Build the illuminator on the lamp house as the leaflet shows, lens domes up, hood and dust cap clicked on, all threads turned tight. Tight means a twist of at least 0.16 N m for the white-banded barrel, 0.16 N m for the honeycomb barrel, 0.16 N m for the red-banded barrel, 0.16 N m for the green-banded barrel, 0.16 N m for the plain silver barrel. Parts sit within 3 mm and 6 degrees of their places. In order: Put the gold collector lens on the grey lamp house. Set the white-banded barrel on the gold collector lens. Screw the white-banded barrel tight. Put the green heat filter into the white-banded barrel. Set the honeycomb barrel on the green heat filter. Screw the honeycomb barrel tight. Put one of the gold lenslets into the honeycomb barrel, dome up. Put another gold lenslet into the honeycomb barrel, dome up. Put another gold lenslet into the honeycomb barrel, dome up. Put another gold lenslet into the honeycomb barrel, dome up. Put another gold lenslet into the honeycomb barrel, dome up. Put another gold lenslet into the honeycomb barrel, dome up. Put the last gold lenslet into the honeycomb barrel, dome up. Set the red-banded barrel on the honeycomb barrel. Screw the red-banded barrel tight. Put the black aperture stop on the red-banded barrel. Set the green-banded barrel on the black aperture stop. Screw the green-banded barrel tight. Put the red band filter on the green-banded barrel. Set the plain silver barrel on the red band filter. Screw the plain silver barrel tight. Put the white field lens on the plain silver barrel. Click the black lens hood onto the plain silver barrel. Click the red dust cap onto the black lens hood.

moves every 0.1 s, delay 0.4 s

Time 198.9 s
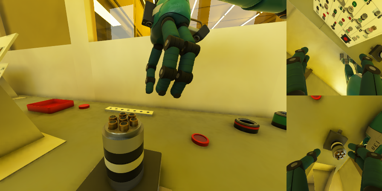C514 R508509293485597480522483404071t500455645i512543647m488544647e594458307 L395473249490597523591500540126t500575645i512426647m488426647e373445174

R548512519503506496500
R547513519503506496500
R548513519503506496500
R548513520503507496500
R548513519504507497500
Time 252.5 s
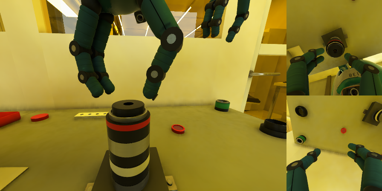C514 R552479321491598520409500458071t500455646i512544647m488543647e620447278 L487502278499600502595501470051t500535645i512467646m488466646e414434253

R527524526497497498500 L455482486502490501500e468495461
R526522525498497498500 L454481486503489501500e470497458
R526524525498497498500 L453484485503489501500e470503457
R526524525498497498500 L453485485503489501500e473504455
R526523525498498498500 L453485485503489501500
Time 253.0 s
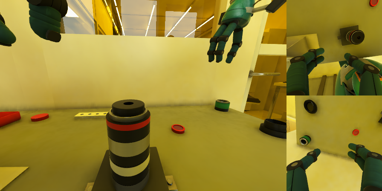C514 R566492336493599514412500453071t500455646i512544646m488543647e622448276 L463489270497600508599503489051t500535645i512467646m488466646e394428232

R526524525497498498500 L453487485503490501500
R526524525497497498500 L453489485503490500500
R526523526498497498500 L452490485504489500500
R526523525498497498500 L452491485504489500500
R526523525498497498500 L452492485503490500500
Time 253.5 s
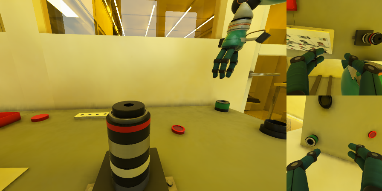C514 R579504348495599509414501449071t500455646i512544646m488543647e620451279 L439481262495599513600504509051t500535645i512467646m488466646e382431211

R526523526498498498500 L452494485503490500500
R525523525498498498500 L454496486504490500500
R519518519498498498500 L464497489503492500500
R513511512 L476499493502495501500
R506505506500499499500 L488499497
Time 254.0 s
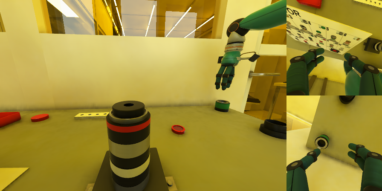C514 R596518364498600503418500443071t500455646i512544646m488543647e613458291 L410475253492598520595501530051t500535645i512467646m488466646e374441181

L497500499500499500500
hold
R500499500
hold
hold
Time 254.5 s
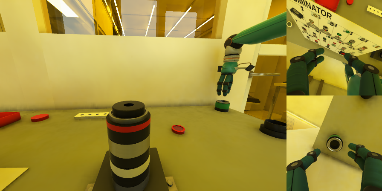C514 R603525371500600500419500441071t500455646i512544646m488543647e609463297 L395474249490597523592500540051t500535645i512467646m488466646e374444171

hold
R500510500
R500520500e499503502
R499524500
R499522500
R500522500
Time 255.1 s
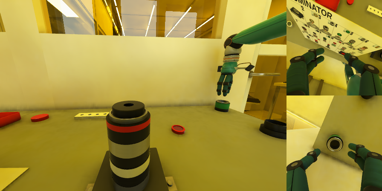C514 R603526371500600500419500441071t500455646i512544646m488543647e609463297 L395474249490597523591500541051t500535645i512467646m488466646e374444171

R501521500
R501517500
R500511500
R500507500
R500505500
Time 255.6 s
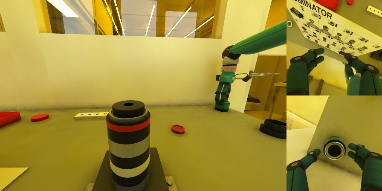C514 R603539371500600500419500441071t500455646i512544646m488543647e608467298 L395474249490597523591500541051t500535645i512467646m488466646e374444171

hold
hold
hold
Rt500508500i500492500m500492500
Rt500512500i500488500m500488500
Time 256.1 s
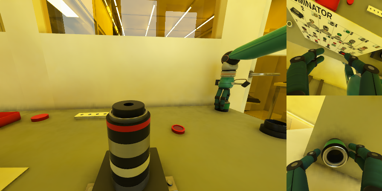C514 R603543371500600500419500441071t500455646i512544646m488543647e608469299 L395474249490597523591500541051t500535645i512467646m488466646e374444171

Rt500512500i500488500m500488500
Rt500502500i500498500m500498500
R500500500t500505498i500497499m500496499
Rt500511497i500493498m500492498
Rt500515497i500490498m500489498
Rt500513497
Rt500516497i500488498m500486498
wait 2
